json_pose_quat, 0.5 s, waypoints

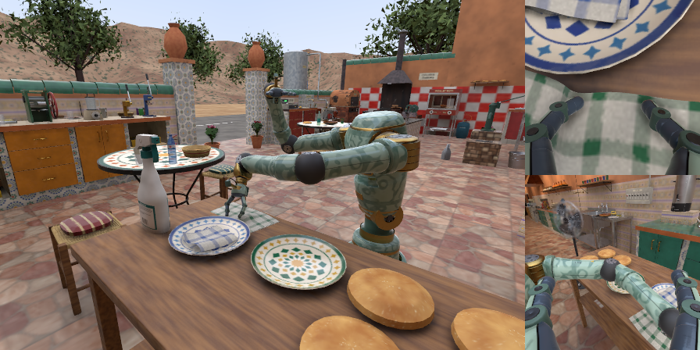R 367 -93 1172, -8 99 -7, 100 8 2, 83, tips 0 -50 96, 0 49 97. L 536 118 816, 24 54 -81, 74 -64 -21, 43, tips 0 27 97, 0 -26 97. Camera 509 889 1167, -8 -96 -28, -100 8 0
{"right": {"position": [0.367, -0.093, 1.172], "rotation": [0.497, -0.492, -0.541, -0.467], "gripper": 0.083, "thumb": [0.000, -0.050, 0.096], "index": [0.000, 0.049, 0.097]}, "left": {"position": [0.536, 0.118, 0.816], "rotation": [0.211, -0.878, -0.366, -0.225], "gripper": 0.043, "thumb": [0.000, 0.027, 0.097], "index": [0.000, -0.026, 0.097]}}

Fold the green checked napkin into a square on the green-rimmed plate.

{"right": {"rotation": [0.497, -0.492, -0.542, -0.467]}, "left": {"position": [0.534, 0.119, 0.808], "rotation": [0.128, -0.871, -0.394, -0.265], "gripper": 0.048, "thumb": [0.000, 0.030, 0.096], "index": [0.000, -0.029, 0.097]}}
